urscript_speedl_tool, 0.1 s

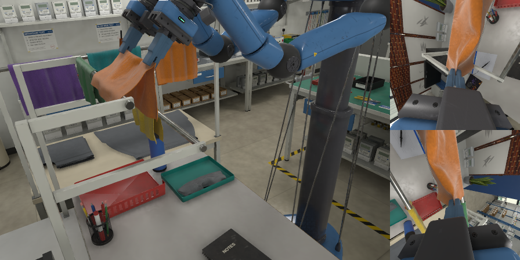R -199 140 789, -56 76 -33, -66 -65 -39, 3. L -105 139 631, -56 76 -33, 65 66 39, 3. Base. Camera 834, -2 45 89, 100 5 0

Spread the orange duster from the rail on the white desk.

speedl(in_tool([-0.001, -0.052, -0.055, -0.08, 0.00, 0.00]), a=5) # right
rq_move(255) # right
speedl(in_tool([0.001, 0.055, -0.060, 0.08, 0.00, 0.00]), a=5) # left
rq_move(255) # left
set_base([0.000, 0.000, 0.00])
